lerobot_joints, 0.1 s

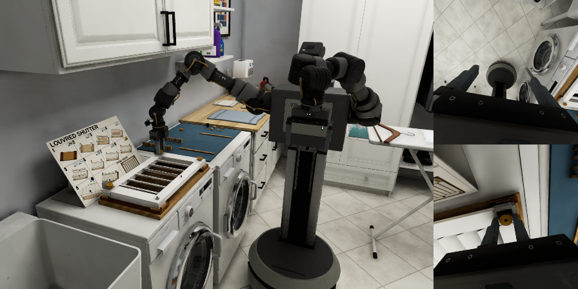R joints -21 127 -34 94 -29 31 17, 330 -700 86, 0 0 -100, -100 -1 0, 30. L joints 133 -16 -147 46 -74 76 140, 606 60 336, 0 0 -100, 0 -100 0, 110. Torso joints 690. Base. Camera 1558 152 692, -85 -37 -37, -40 92 0
{"right_j1.pos": -21.2, "right_j2.pos": 127.5, "right_j3.pos": -34.1, "right_j4.pos": 93.9, "right_j5.pos": -28.8, "right_j6.pos": 31.4, "right_j7.pos": 17.3, "right_grip.pos": 27, "left_j1.pos": 132.6, "left_j2.pos": -16.2, "left_j3.pos": -147.3, "left_j4.pos": 46.1, "left_j5.pos": -74.1, "left_j6.pos": 75.6, "left_j7.pos": 140.0, "left_grip.pos": 100, "t1.pos": 690.5, "forward.pos": 0.0, "left.pos": 0.0, "turn_left.pos": 0.0}

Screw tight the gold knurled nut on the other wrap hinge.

{"right_j1.pos": -23.9, "right_j2.pos": 130.5, "right_j3.pos": -37.8, "right_j4.pos": 94.8, "right_j5.pos": -21.0, "right_j6.pos": 32.0, "right_j7.pos": -11.4, "right_grip.pos": 27, "left_j1.pos": 132.6, "left_j2.pos": -16.2, "left_j3.pos": -147.2, "left_j4.pos": 46.1, "left_j5.pos": -74.2, "left_j6.pos": 75.6, "left_j7.pos": 140.0, "left_grip.pos": 100, "t1.pos": 690.4, "forward.pos": 0.0, "left.pos": 0.0, "turn_left.pos": 0.0}
